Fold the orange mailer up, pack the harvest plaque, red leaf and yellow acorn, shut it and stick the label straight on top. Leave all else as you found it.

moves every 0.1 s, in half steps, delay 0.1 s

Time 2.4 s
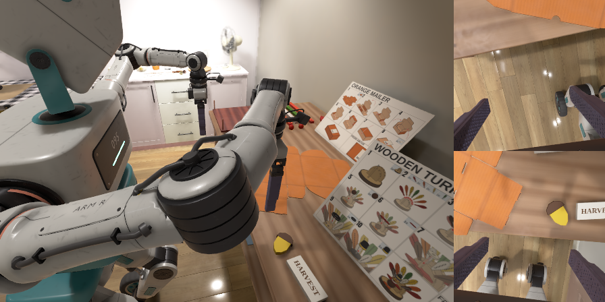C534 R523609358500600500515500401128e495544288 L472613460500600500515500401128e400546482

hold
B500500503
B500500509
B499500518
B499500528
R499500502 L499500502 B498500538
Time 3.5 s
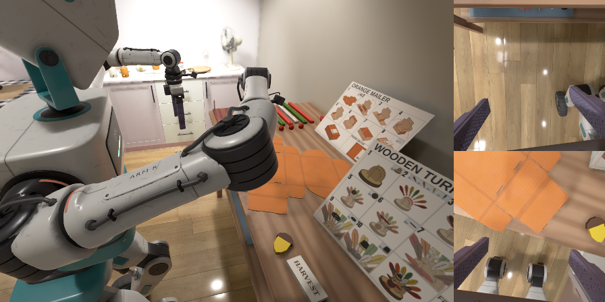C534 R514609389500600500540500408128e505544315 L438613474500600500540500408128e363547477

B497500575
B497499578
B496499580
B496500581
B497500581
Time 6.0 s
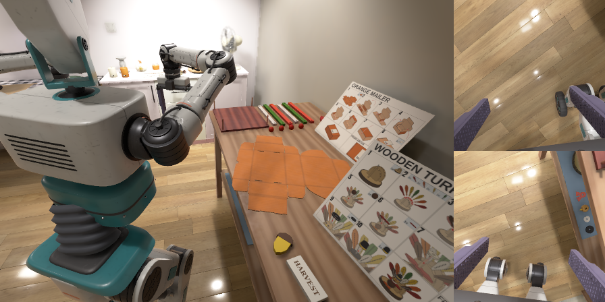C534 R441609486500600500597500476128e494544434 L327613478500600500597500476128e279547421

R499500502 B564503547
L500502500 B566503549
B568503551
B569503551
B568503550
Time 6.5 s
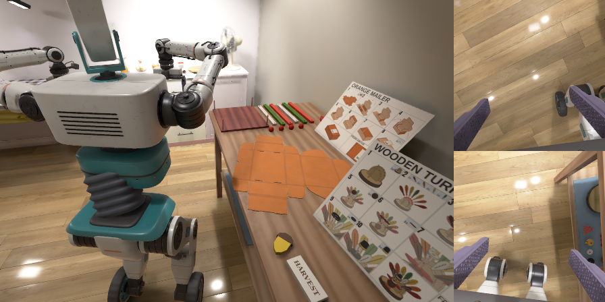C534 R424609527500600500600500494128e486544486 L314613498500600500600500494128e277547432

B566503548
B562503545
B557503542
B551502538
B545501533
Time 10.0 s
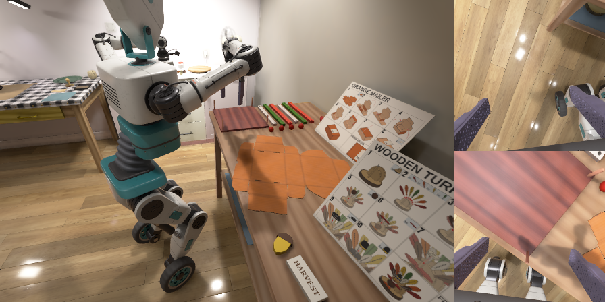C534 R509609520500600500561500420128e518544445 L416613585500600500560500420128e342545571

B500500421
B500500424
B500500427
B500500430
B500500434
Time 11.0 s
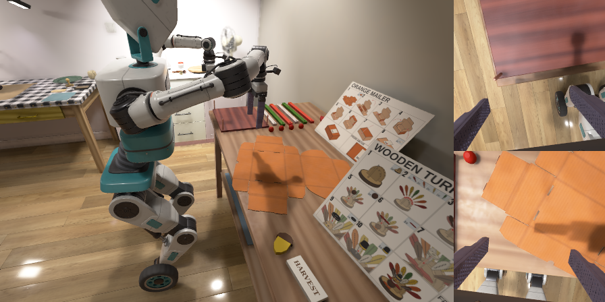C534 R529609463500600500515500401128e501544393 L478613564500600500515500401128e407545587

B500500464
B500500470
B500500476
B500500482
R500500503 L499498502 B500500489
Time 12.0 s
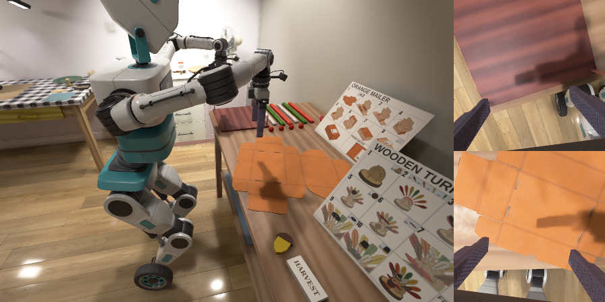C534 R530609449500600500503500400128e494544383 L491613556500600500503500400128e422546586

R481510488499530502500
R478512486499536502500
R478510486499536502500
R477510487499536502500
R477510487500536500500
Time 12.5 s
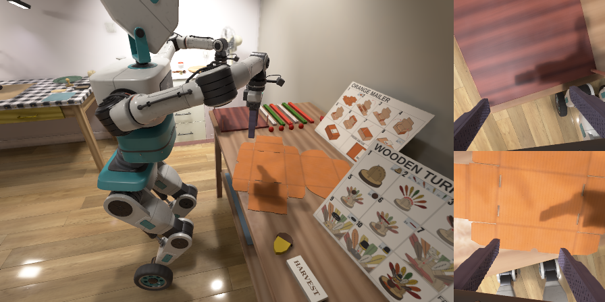C534 R524612445499600499472499404090e493543378 L491613556500600500503500400128e422546586

R477510487500534500500
R477512487499534502500
R480512487499536502500
R480510487499536502500
R477510487500536503500e492490484
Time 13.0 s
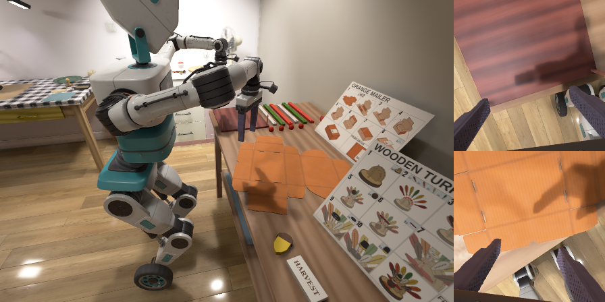C534 R518615442498600499442498419090e491542373 L491613556500600500503500400128e422546586

R477512487500536503500
R477512487499536502500
R479510488499534502500
R479510488499534502500
R478510486499536502500
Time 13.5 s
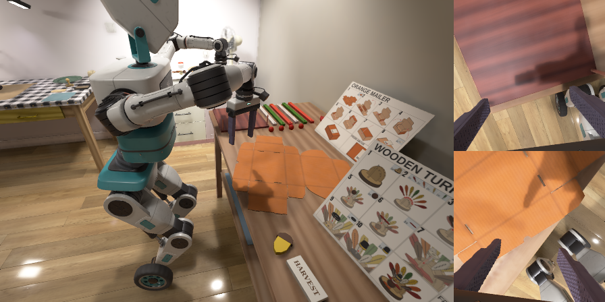C534 R512618439497600499418497443090e489540369 L491613556500600500503500400128e422546586

R477510487500536500500
R477510487500536500500
R478512486499536502500
R479512488499536502500
R479510488499534502500e490490490
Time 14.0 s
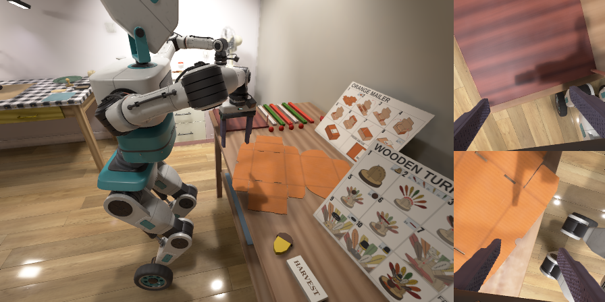C534 R506621435496600500404496474090e487540364 L491613556500600500503500400128e422546586

R477510487499534502500e490490490
R477510487499536502500e491494485
R477512487499536502500e491494485
R479512488500536503500e491494485
R480510490499532502500
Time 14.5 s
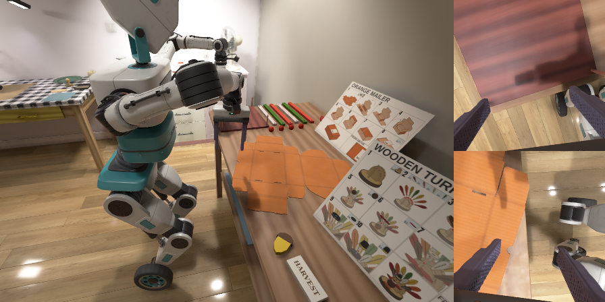C534 R500624432495600501400495507090e485537361 L491613556500600500503500400128e422546586

R488506493500520500500
hold
hold
hold
hold
L503502500498502499500
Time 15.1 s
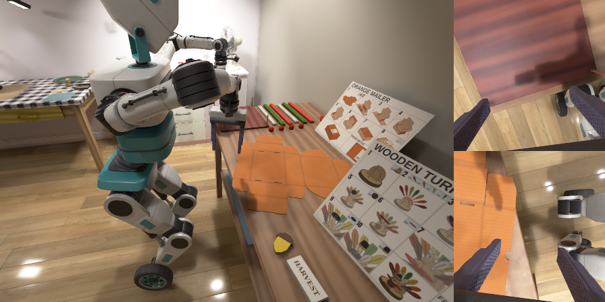C534 R498624431495600501401495516090e484537360 L491613556500600500503500400128e422546586

L507504501498504496500
L512506501499508494500
L516508499498512493500
L521510499496516489500e495516504
L526512500495518486500e491520505
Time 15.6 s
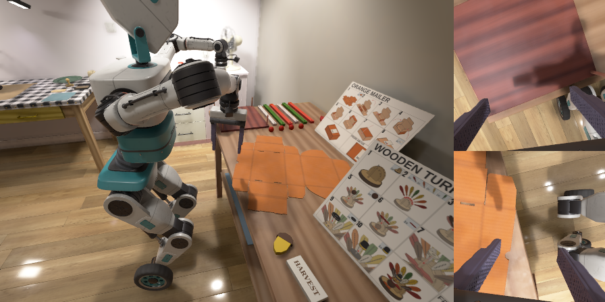C534 R498625431495600501401495516090e484537360 L494615556506600497494498400128e421549587

L531514499498522483500e492526507
L537516498498526480500e494532508
L539518495497528478500e492534507
L546516493498532476500e494542508
L550514488501536473500e498544506
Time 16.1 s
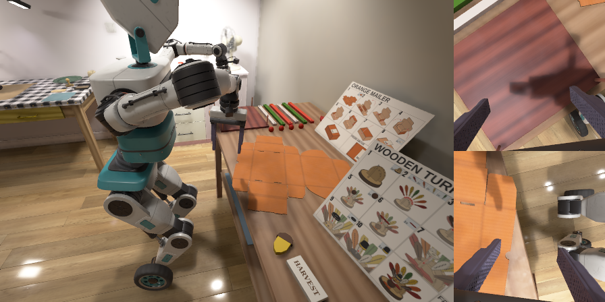C534 R498624431495600501401495516090e484537360 L505619555523597491469499405128e420558589

L554514486501538470500e499548504
L559510483503542467500e499554504
L564508476507544462500e499556502
Re500500500 L566506470509546459500e503560500
L568498462512548456500
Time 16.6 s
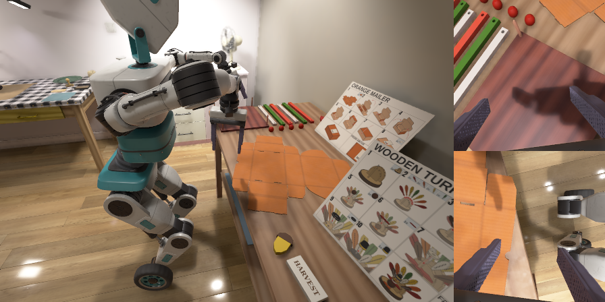C534 R498624431495600501401495516090e484537360 L520622549547586481436518425128e419571590

L572490452517550452500
L571486444520550448500
L572476437524550443500
L568466429528550441500
L567454418532550436500
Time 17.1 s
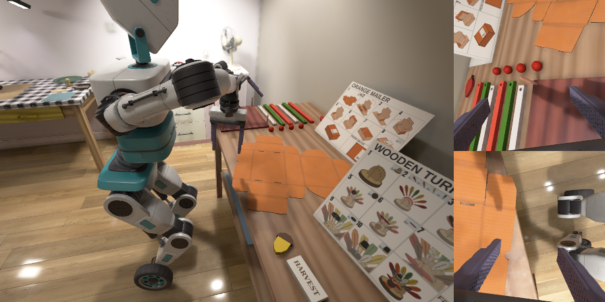C534 R498624431495600501401495516090e484537360 L540616533572561467431565468128e425590587

L561442405534548430500
L554426395537546423500
L548400380542542411500
L538370363545538396500e563548458
L520348354541532392500e573532458
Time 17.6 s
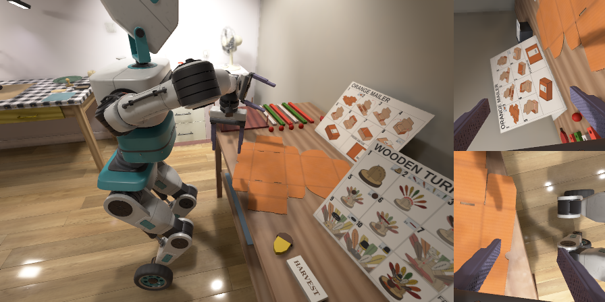C534 R498624431495600501401495516090e484537360 L554592502585513448497598520128e438606578

L497348364530526402500e575508465
L478368382519524421500e570484476
L465396399513526437500e560464488
L456424410514530453500
L449452415518532464500
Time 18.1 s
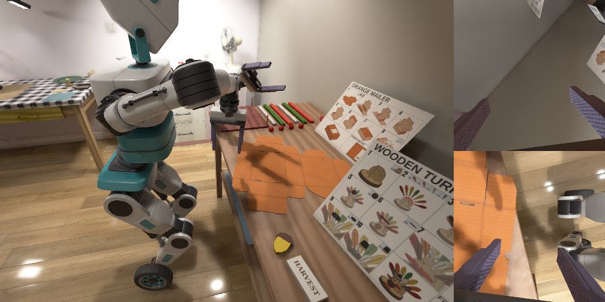C534 R498625431495600501401495516090e484537360 L548560470562471427566569529128e456600572

L446480420523534470500e538442499
L444508426530536475500e533442500
L443536433540536481500e530432501
L449558445549534480500e527432498
L458580457557530476500e525438494
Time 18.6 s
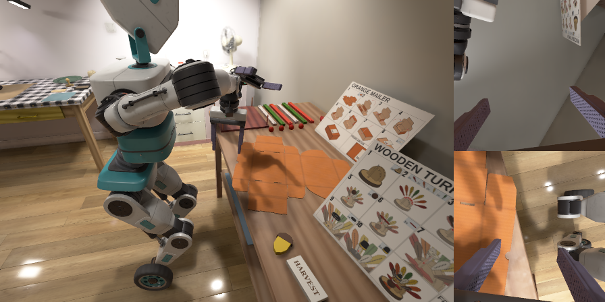C534 R498624431495600501401495516090e484537360 L533564451529487405588543521128e465584571

L469596465564528466500e531442483
L481602472570530453500e538440474
L492606481571534438500
L503606487572542427500
L512596491573550420500
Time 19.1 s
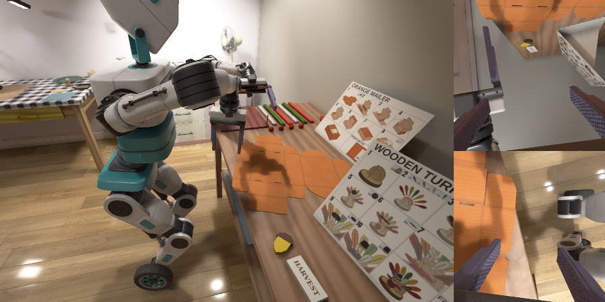C534 R498624431495600501401495516090e484537360 L529591444507541409599485501128e476570563

L520582498567554420500
L528566504561556428500
L529552508555554439500
L531540512550550445500
L533530516548548451500
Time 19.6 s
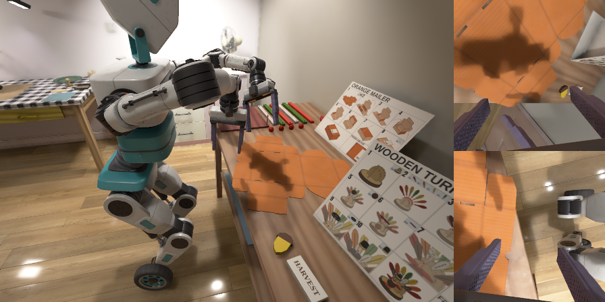C534 R498624431495600501401495516090e484537360 L536609445508580441558448437128e486560546

L535520517546546457500
L536512518545542462500e515474448
L535506520541538466500e512478451
L534500519538534471500e509478456
L529496518537530475500e505484464
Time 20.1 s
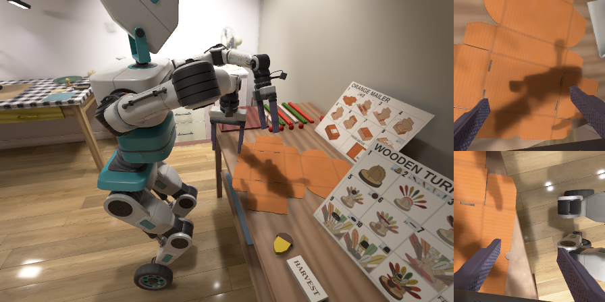C534 R498625431495600501401495516090e484537360 L545612450521593471510469406128e490553532

L525490517533526480500
L523490516528522484500
L520490513524518486500
L517490511520514488500e503492477
L512492507516510492500e501496483
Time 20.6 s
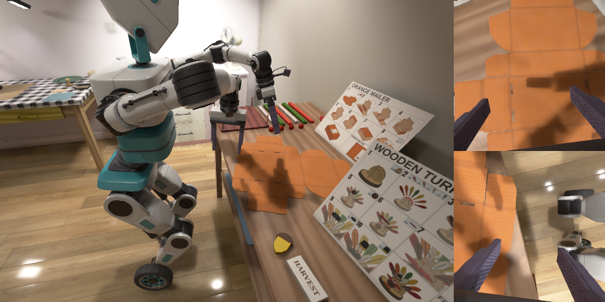C534 R498625431495600501401495516090e484537360 L551609454532594491488494401128e491549525

L509494505511508496500e500500490
L505496504505504496500
hold
hold
hold
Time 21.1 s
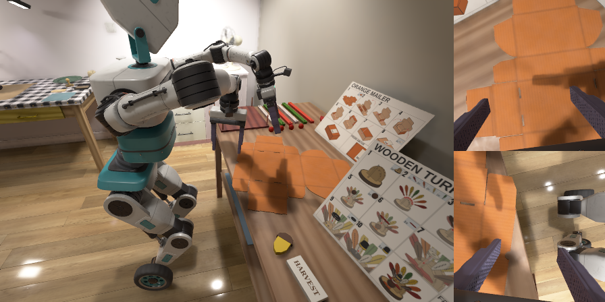C534 R498624431495600501401495516090e484537360 L552608455534594494484500401128e491549523

L503530500
L503560500
L500572500502500501500
L500560500
L498536499
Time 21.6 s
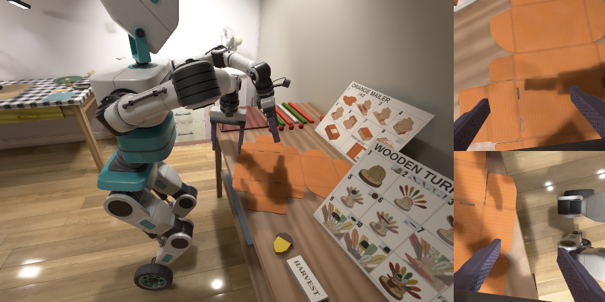C534 R498624431495600501401495516090e484537360 L553621455533594495484500401128e492555523

hold
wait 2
L500500500
R500504500500500500460 L500506500
R504522498500500500460 L504534498
R508546496500500500460 L511564496
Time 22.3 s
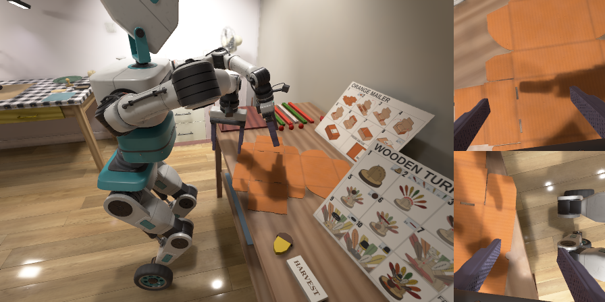C534 R498625431495600501401495516090e484538360 L553624455534594495484500401128e493557523

R511566496 L515584494
R511574496500502500460 L514586495
R511564496500502500460 L508566496500502497500
R510548497500500500460 L504542498
R504526498498500499460 L501528498
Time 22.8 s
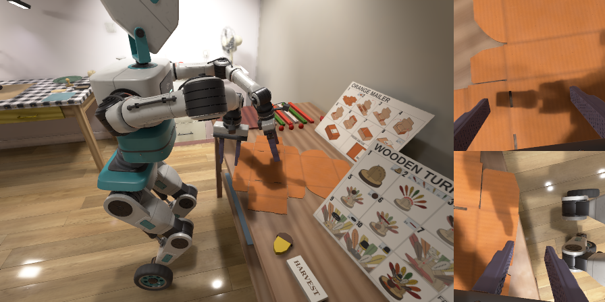C534 R501642429494600501402494517029e489547362 L556644453534594495483500401128e494567520

L500528500
R500500500501500498500 L500528500
L499526502
L499528502
hold
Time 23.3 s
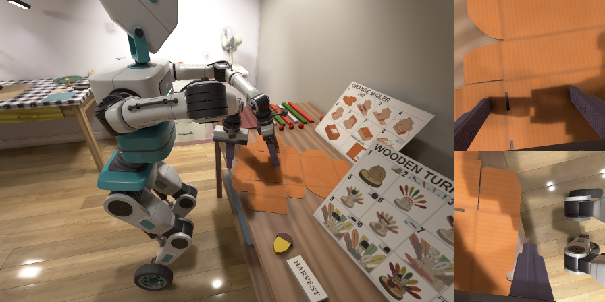C534 R501644429495600501402495517000e489547362 L556647453535593494483500401127e494569520

R503502500
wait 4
R506502499
hold
hold
hold
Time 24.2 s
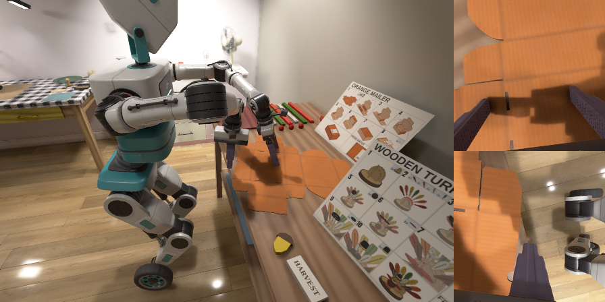C534 R501644429495600501402495517000e489547362 L556647453535593494483500401127e494569520

R504514501e502498507
R504524501
R504528501
R504526501 L496528502
R510518500
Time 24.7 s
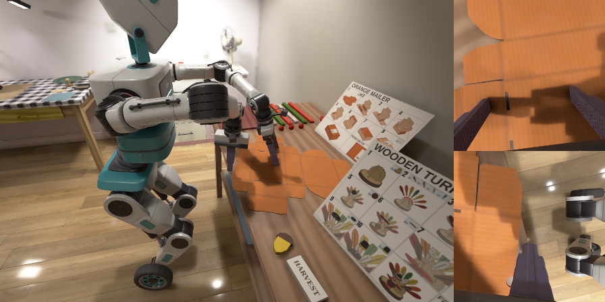C534 R502649430495600501402495517000e490549363 L556647453535593494483500401127e494569520

R514510498
R520510498
R525508497
R525500497
R517490498
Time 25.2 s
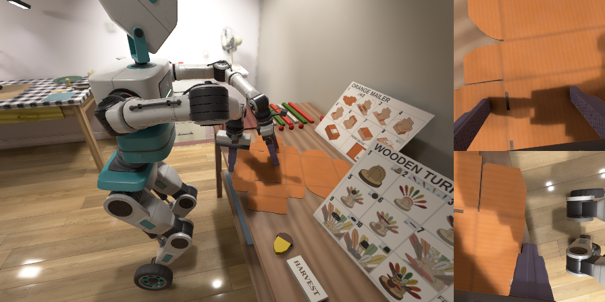C534 R504649429494600501402494517000e490550363 L556647453536593494483500401127e494569520

R512474497
R517462498
R524458498499502494500
R532456497499502489500
R541460496498500486500
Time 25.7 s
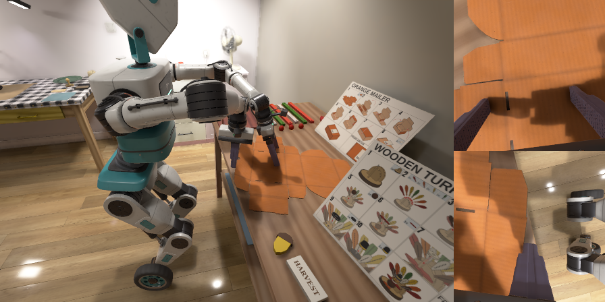C534 R507640428496600500402496517000e488545362 L556647453536593494484500401128e494569520

R542468498499500484500
R534482499
hold
R514500501
hold
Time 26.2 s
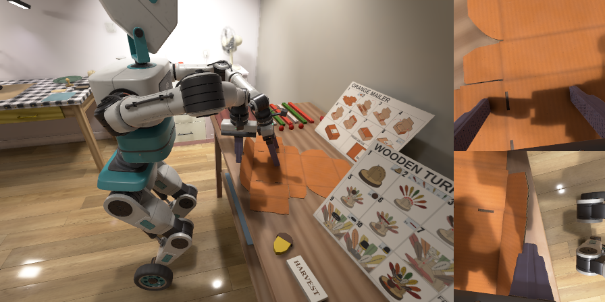C534 R511636428502600499402502517000e487543361 L556647453536593494484500401128e494569520

hold
R488504506
R464508510e496486502
R454530510
R461552508500500497500
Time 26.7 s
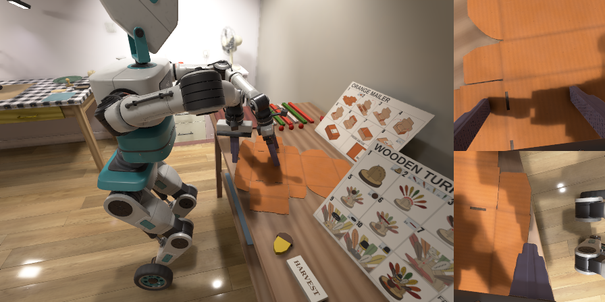C534 R505638429504600499402504517000e487542362 L556647453536593494484500401128e494569520

R476560504
R494550501500500497500
R515528497499500492500
R529504495497500485500
R531484496496500476500
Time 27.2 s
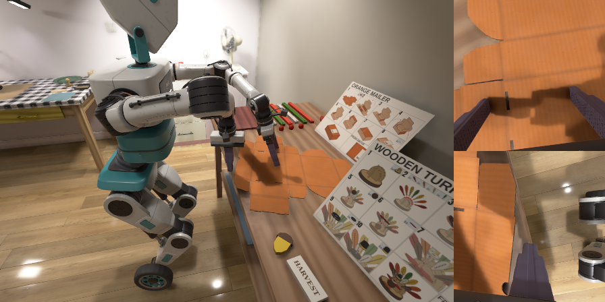C534 R504648429511599498402511517000e490545365 L556647453536593494484500401128e494569520

R525476497496500469500
R524474496497500468500
R526476495500500467500e491472511
R535476494502500468500
R543474493505502474500
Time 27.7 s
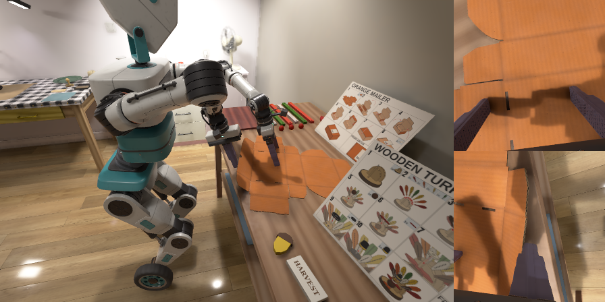C534 R510641428539592497410539517000e488538368 L556647453536593494484500401128e494569520

R556474490515502487500
R565478488524500501500
R567488486526500512500
R567502486526498518500e474546426
R565520485524496521500e484558442
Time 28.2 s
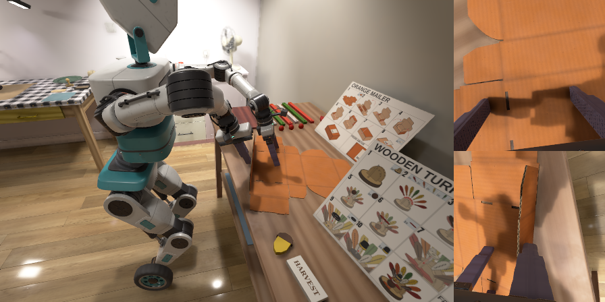C534 R524636427537591516409533524000e481542350 L556647453536593494484500401128e494569520

R562536485522494520500e496554466
R550546488516494518500
R534548489510496513500
R525538491504498508500
R519532492499502502500
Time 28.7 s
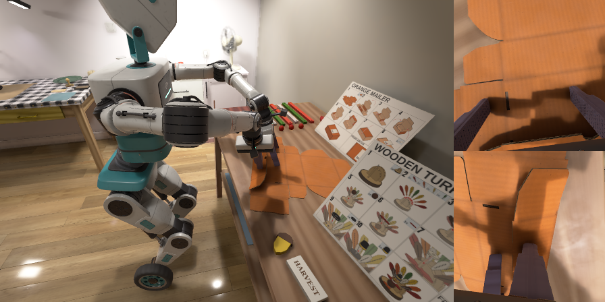C534 R533641425523592531404516522000e481552345 L556647453537593494484500401128e494569520

R504508495496504495500
R486480499496504489500
R462460503497504490500
R447450507499504492500
R454448507497502498500
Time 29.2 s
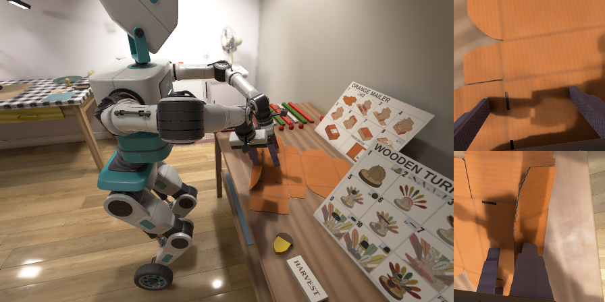C534 R526634426531591528406524525000e476547342 L556647453536593494484500401128e494569520

R468452505498500503500e483466499
R484470505e490476503
Re497494500
hold
hold
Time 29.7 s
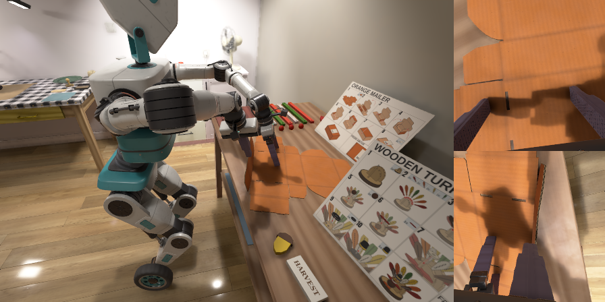C534 R521627427530592527406523525000e474542342 L556647453536593494484500401128e494569520

hold
hold
R517498491491486495540 L493534502
R533496480483474492540 L493540502
R540496478481470492540
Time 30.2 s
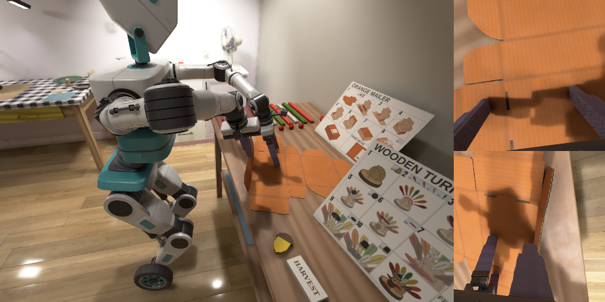C534 R524626425530592524405527514000e474542343 L556647453536593494484500401128e494569520

R540498478481470492540
R538496477482470491540
R538496477482470491538
R540496478479470491500
R542496479479470491500
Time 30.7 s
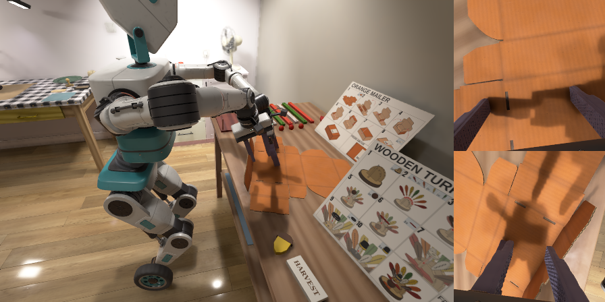C534 R534624419532593516408535481050e476541345 L556647453536593494484500401128e494569520

R540496478482470491500
R541496476482468491500e502494507
R540496478482468491500
R540496478480470490500
R540498478480470490500
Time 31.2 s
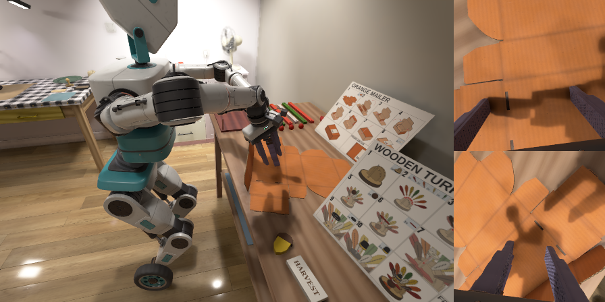C534 R544622413537593510422536449050e477541347 L556647453536593494484500401128e494569520

R540502478481470492500
R537512475482468496500
R535522471484468498500
R533528470483468499500
R533528470483468499500
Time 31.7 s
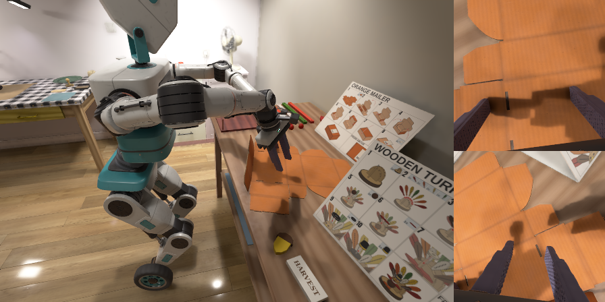C534 R553625405538592506443528423050e479544348 L556647453536593494484500401128e494569520

R532528472483468499500
R533528470483466499500
R532530472481466498500e509510507
R532530472481468498500e509510507
R532530472483468499500e509512507
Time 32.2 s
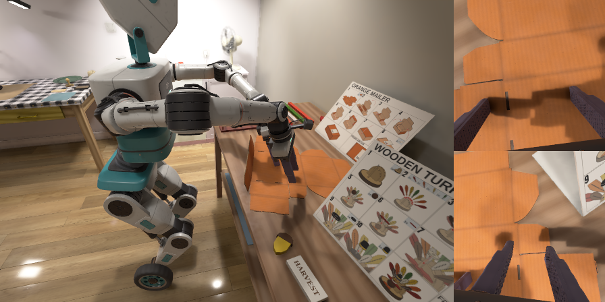C534 R561632398538592502470514406050e482547349 L556647453536593494484500401128e494569520

R531534473484470501500e509520505
R521544483490480500500e509522505
R511550493496492499500
R505536496
R504514501500500500500
